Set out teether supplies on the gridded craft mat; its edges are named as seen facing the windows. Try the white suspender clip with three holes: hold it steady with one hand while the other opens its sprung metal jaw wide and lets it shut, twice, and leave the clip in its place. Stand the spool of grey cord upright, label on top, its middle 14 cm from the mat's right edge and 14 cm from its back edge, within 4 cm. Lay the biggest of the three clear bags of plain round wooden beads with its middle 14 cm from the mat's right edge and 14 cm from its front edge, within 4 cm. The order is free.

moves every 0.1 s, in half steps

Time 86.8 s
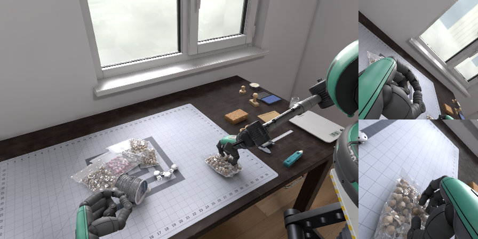C534 R543658414500600500449500586011t517528606i517566607m506543574r491541566l479540559e630596434 L472598326562508578578500438000t517460605i520449607m507456568r490459560l478460555e539605245

R500460500
R500446500e493478517
R500440500e492476519
R499446502e493480515
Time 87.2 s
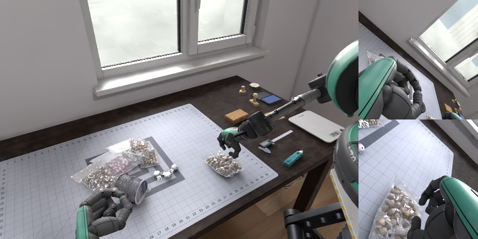C534 R544649414500600500449500586011t517528606i517566607m506543574r491541566l478539560e630592437 L472598326562508578578500438000t517460605i520449607m507456568r490459560l478460555e539606245

R500462500e496488507
R500480500e497494503
hold
hold
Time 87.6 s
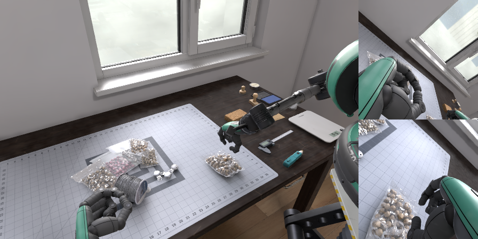C534 R543643414500600500449500586011t517528606i517566607m506543574r491541566l478539560e629590439 L472598326562509578579500438000t517460605i520449607m507456568r490459560l478460555e539605245

hold
Ri500500501
Rt501497504i499504506m500500504r500499501
Rt501487514i498516515m499502520r500497512l501499504
Rt501475518i499529516m498522542r497511541l501500525
Rt500467513i502534509m498555546r496547554l497524546
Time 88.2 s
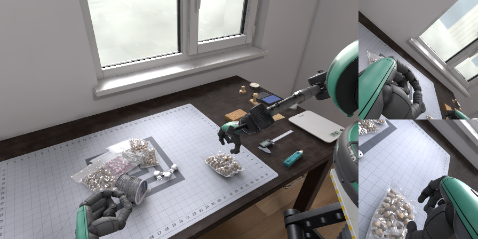C534 R543643414500600500449500586032t518516619i515582622m505545595r491538581l480537566e629590439 L472598326562508578578500438000t517460605i520449607m507456568r490459560l478460555e539605245

Rt498472505i504520503m499554531r495565542l492558540
Rt497484499i503510499m500538510r498549518l492563518
Rt497492499i503503500m500519500r502524500l496540499
Rr502511498l500515495
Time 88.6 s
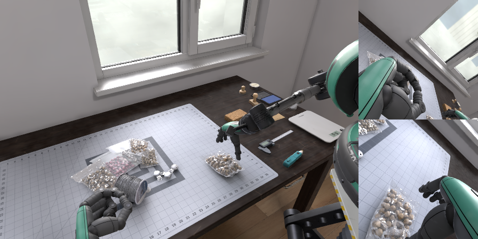C534 R543643414500600500449500586096t516489623i519603625m504600626r486598623l472598605e629590439 L472598326562508578578500438000t517460605i520449607m507456568r490459560l478460555e539605245

hold
Rr500506499l501503499
R498498501499500502500l500503499
R487496502500500506500l500503499
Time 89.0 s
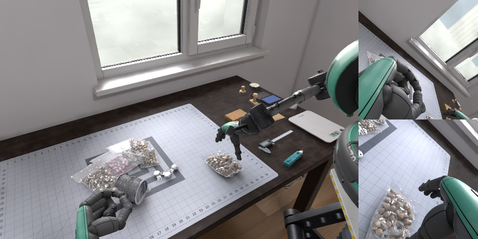C534 R543643414500600500449500586096t515487623i521606624m504606626r488607622l472603603e629590439 L472598326562508578579500438000t517460605i520449607m507456568r490459560l478460555e539605245

R468492503502498515500
R446486504505494525500
R427476507506492535500
R410464508507488544500e486510498
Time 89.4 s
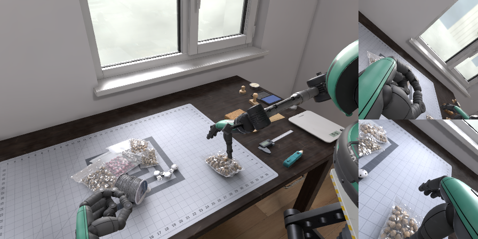C534 R535641415488599502447492584096t515487623i521606624m504606625r488607621l472604602e628593437 L472598326562509578579500438000t517460605i520449607m507456568r490459560l478460555e539605245

R396450504509484551500e482512497
R387436499514478557500e479516494
R382422489517472562500e476520490
R382410474522464563500e472520489
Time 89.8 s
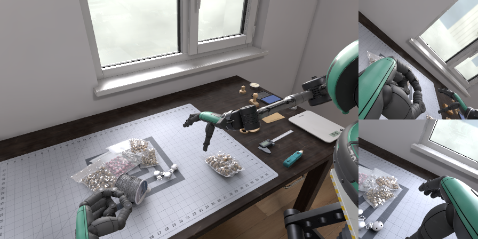C534 R510627415449586506444462574096t515488623i521606624m504606625r487607621l472604602e623596436 L472598326562509578579500438000t517460605i520449607m507456568r490459560l478460555e539605245

R390400458526456565500e468522488
R400396436531450562500e466522488
R415404415537444555500e460524486
R429416397544438549500e457520485
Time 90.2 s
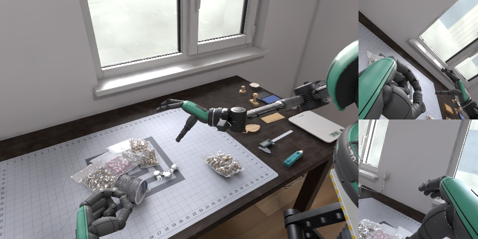C534 R490609406421561500447431549096t515488623i521606624m504606625r487607621l472604602e616600434 L472598326562508578578500438000t517460605i520449607m507456568r490459560l478460555e539605245

R444438382548434540500e455518484
R459464374556432530500e451516483
R472494374561434519500e449514482
R480526381566438510500e447512482
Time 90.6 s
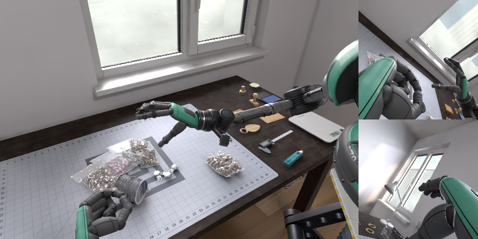C534 R478597379412543478458410489096t515488623i521606624m504606625r487607621l472604602e606603431 L472598326562509578579500438000t517460605i520449607m507456568r490459560l478460555e539605245

R486552395569444500500e447510482
R490572417572452491500e447506482
R490584443572460484500e449502482
R490588470570470482500e450498485
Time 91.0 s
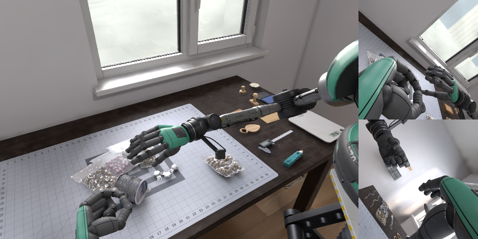C534 R476611361423558475468430436096t515488623i521606624m504606625r487607621l472604602e595604427 L472598326562508578578500438000t517460605i520449607m507456568r490459560l478460555e539605245

R489588495567478479500e454494486
R490580514563486478500e458492487
R487566528558492480500e462490488
R489554534551496482500e468492490
